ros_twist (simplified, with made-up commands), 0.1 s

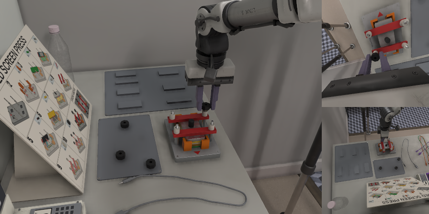R 564 63 835, 0 0 -100, 98 19 0, 24. Base. Camera 619 706 1268, 8 -82 -57, -100 -10 0

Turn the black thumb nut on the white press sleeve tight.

twist: {linear: {x: 0.000, y: 0.000, z: 0.000}, angular: {x: 0.00, y: 0.00, z: 0.00}}
gripper: {position: 0.015}
cmd_vel: {linear: {x: 0.000, y: 0.000}, angular: {z: 0.00}}
